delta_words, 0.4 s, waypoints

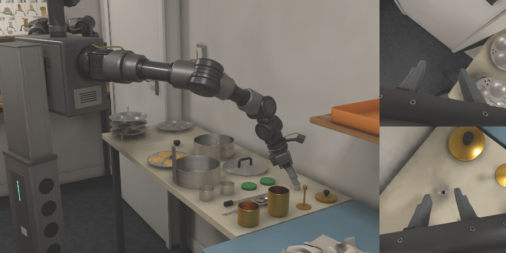R 361 612 1443, 45 89 -6, -13 0 -99, 42. L -449 377 2328, 25 91 34, 81 0 -58, 60. Base. Camera 1455, 0 28 96, 100 1 0

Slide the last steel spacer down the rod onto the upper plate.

R right 10 down 18 near 2 tipaway 0 L right 0 tipaway 0 B500500500
